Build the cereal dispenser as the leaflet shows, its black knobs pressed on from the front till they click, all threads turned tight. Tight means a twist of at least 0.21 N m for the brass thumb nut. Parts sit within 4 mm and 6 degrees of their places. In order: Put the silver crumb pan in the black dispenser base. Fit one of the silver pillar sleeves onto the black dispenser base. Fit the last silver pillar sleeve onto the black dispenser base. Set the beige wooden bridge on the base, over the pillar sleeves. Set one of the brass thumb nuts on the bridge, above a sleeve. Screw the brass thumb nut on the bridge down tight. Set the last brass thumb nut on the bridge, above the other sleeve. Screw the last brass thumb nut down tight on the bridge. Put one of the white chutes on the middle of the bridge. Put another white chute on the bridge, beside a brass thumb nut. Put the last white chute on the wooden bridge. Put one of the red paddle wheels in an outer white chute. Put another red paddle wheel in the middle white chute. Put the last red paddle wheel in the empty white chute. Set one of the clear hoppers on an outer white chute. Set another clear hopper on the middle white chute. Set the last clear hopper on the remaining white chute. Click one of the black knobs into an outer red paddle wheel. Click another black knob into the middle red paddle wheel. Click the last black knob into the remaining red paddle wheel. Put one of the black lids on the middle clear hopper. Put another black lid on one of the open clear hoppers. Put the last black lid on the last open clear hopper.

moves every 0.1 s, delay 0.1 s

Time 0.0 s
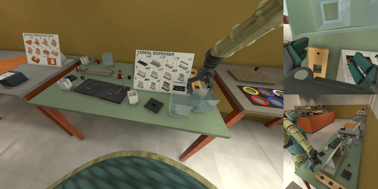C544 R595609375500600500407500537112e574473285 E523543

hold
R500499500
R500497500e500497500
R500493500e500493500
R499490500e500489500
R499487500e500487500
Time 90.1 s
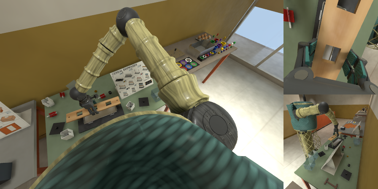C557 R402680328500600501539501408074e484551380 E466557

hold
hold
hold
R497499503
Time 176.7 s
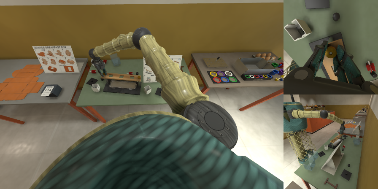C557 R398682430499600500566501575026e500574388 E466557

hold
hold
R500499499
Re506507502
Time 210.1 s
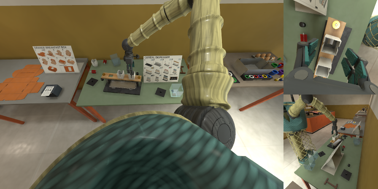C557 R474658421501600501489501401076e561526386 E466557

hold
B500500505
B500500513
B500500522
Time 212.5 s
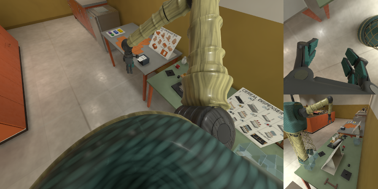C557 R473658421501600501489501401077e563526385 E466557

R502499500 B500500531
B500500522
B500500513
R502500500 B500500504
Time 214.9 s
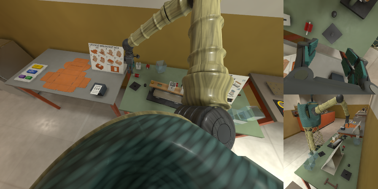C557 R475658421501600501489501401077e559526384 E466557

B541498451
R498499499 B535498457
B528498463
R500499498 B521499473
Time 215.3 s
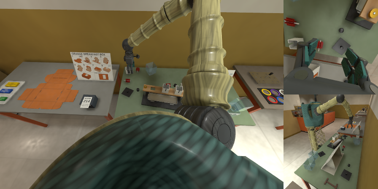C557 R474658421501600501489501401077e560526385 E466557

B514499483
R497499498 B507499491
hold
hold
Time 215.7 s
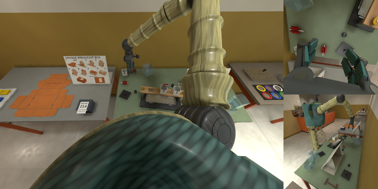C557 R474658421501600501489501401077e561526385 E466557

hold
hold
hold
hold
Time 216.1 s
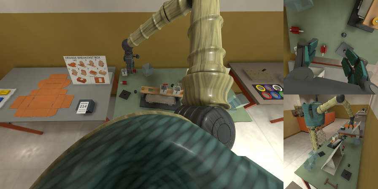C557 R474658421501600501489501401077e561526386 E466557

hold
R493506509500499500506 B500500500
R486513522500498500500
R479520531500496500500
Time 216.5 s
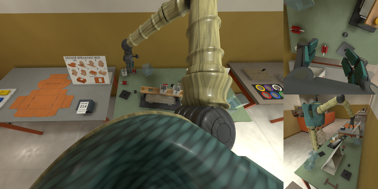C557 R471660425501600501490501401081e559527387 E466557

R476523536500493500500e472531513
R475524538500492500500e471534512
R475525539501492501500e469536511
R473525539501491501500e467537509
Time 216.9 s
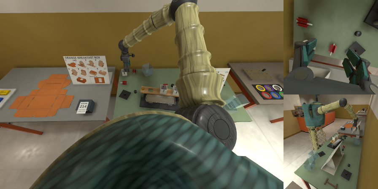C557 R461670440501600500500500400083e547539392 E466557

R473526539501491500500e467538506
R474527539501492501500
R475527537501492501500
R479526532501494500500
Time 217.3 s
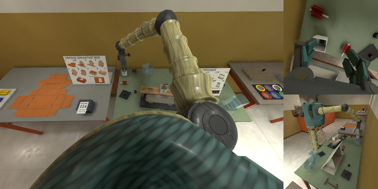C557 R451682458501600500512500401083e532557395 E466557

R482523525502496500500
R490513514
hold
R500498501501500501500
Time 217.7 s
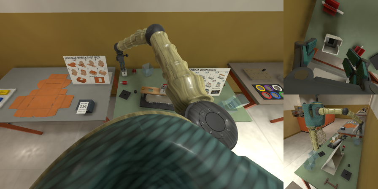C557 R445690466501600500517500402083e519571394 E466557

hold
hold
hold
R500499499
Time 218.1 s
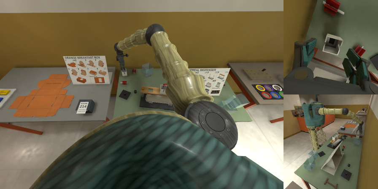C557 R445690467501600501517501402082e519571394 E466557

R501498499
hold
hold
hold
R501514498
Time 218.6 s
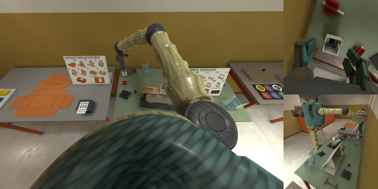C557 R445690467500600501517501402082e519571394 E466557

R503528496500499500500
R503533496e499523499
R501529498
R501523499
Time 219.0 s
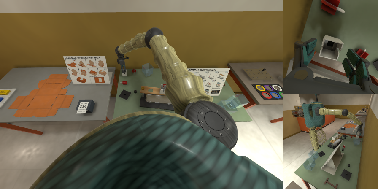C557 R446700466501600501518501402083e518577394 E466557

R499516499
R499508499
hold
hold
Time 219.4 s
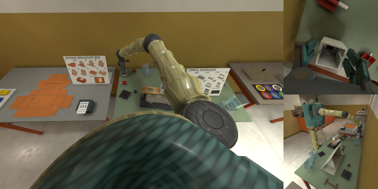C557 R446707466501600501518501402083e516583393 E466557

hold
R500500500500500500469
hold
hold
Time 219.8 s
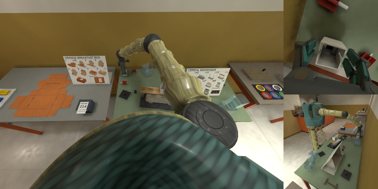C557 R446707466501600501518501402078e516583393 E466557

hold
hold
R500499499500500500494
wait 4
R500487499
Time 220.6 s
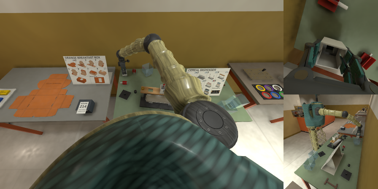C557 R446707465501600501518501402057e516583393 E466557

R502473497
R509460490500501500500
R517455481500502500500e534454505
R524456473500503500500e542452503
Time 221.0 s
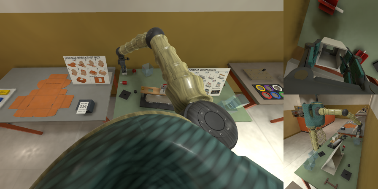C557 R448698463500600501518501402057e521573394 E466557

R531461466499504499500
R536467461499505499500
R537472458499505500500e546458493
R539476456499505500500e547464491
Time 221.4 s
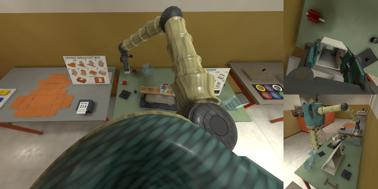C557 R460681450500600503512502401057e540551394 E466557

R540478455498505499500e546469489
R540481455498506499500e543473488
R540483455499506499500e543475486
R540484454499505499500e543477484
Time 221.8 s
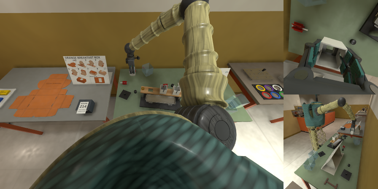C557 R477671431500600502504502400057e560536389 E466557

R540486454499505499500e543481483
R541487454499505499500e544484481
R540489455499505499500e545487480
R541490454499505499500e547490478
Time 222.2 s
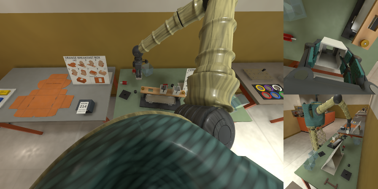C557 R494665411500600502496502400057e580527382 E466557

R541492454499505499500e546494477
R538496457499504499500e543499478
R534501461499503499500e538503481
R526506470500502499500e527506487
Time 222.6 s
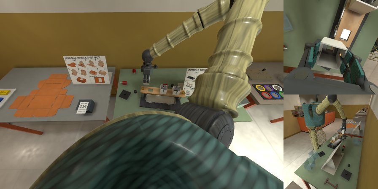C557 R512661392500600502490502401057e601524372 E466557

R518510479
R510512488499501499500
R504512494
R502507498500500500500
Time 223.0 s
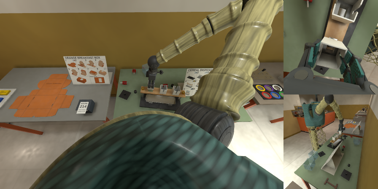C557 R520665382500600501487501401057e609527368 E466557

R501502499
hold
hold
hold
